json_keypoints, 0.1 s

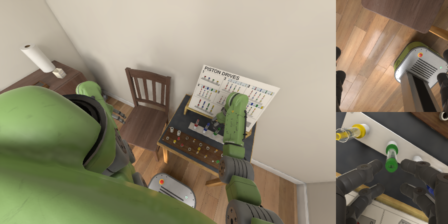R 564 -85 119, 0 0 -100, -53 85 0, 22, tips 18 -19 147, 18 19 147, -18 19 147, -18 -19 147. L 259 504 185, 0 0 -100, 51 -86 0, 126, tips 18 74 147, 18 -74 147, -18 -74 147, -18 74 147. Base. Camera 95 35 827, 49 26 -84, 47 -88 0
{"right": {"points": [564.8, -84.8, 238.7, 575.5, -103.0, 118.7, 553.4, -67.3, 118.7], "thumb": [18.5, -19.1, 146.7], "index": [18.4, 18.8, 146.8], "middle": [-18.4, 18.8, 146.6], "ring": [-18.4, -18.9, 146.8]}, "left": {"points": [258.3, 504.5, 304.6, 295.6, 441.4, 184.7, 221.6, 567.4, 184.4], "thumb": [18.4, 74.0, 146.6], "index": [18.4, -74.1, 146.5], "middle": [-18.4, -74.1, 146.5], "ring": [-18.4, 74.1, 146.5]}, "base": [0.0, 0.0, 0.000]}

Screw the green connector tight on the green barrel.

{"right": {"points": [563.7, -84.8, 238.7, 575.8, -101.8, 118.7, 551.9, -68.0, 118.6], "thumb": [18.5, -19.2, 146.7], "index": [18.4, 19.5, 146.8], "middle": [-18.4, 18.2, 146.9], "ring": [-18.4, -19.0, 146.7]}, "left": {"points": [258.6, 504.4, 304.5, 295.8, 441.3, 184.7, 221.8, 567.2, 184.4]}, "base": [-0.1, 0.0, 0.000]}
